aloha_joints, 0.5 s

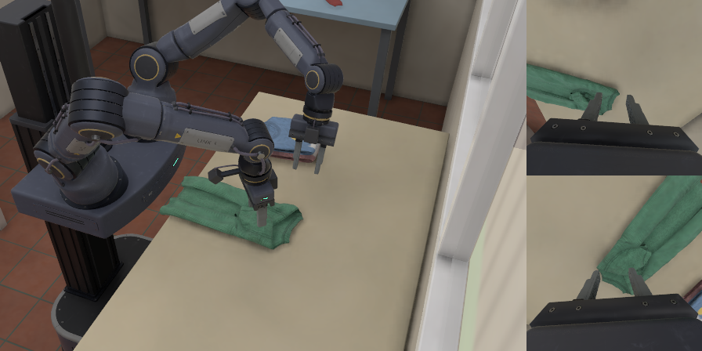R joints 9 39 30 95 -37 60 -2, 488 -120 97, 0 11 -99, -63 77 9, 52. L joints 8 50 36 76 -32 66 -51, 550 60 111, -3 -30 -95, 99 11 -7, 44. Torso joints 489. Base. Camera 802 -975 996, -25 71 -65, 94 35 2
[0.147, 0.877, 0.622, 1.334, -0.552, 1.144, -0.895, 0.40, 0.162, 0.678, 0.523, 1.654, -0.647, 1.052, -0.038, 0.47, 0.489, 0.000, 0.000, 0.000]

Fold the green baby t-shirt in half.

[0.111, 0.913, 0.616, 1.298, -0.588, 1.169, -0.952, 0.40, 0.270, 0.742, 0.610, 1.554, -0.658, 1.104, -0.481, 0.44, 0.489, 0.000, 0.000, 0.000]
